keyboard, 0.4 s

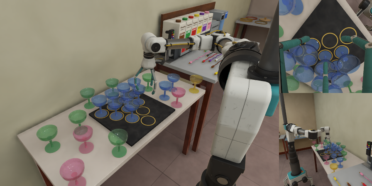R 51 605 978, -1 100 0, -47 -1 -88, 99, tips 0 -56 199, 48 28 200, -48 28 200. Base. Camera 771, 0 55 84, 100 0 0

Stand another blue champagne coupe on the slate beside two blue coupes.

> d65 f4 w70 e13
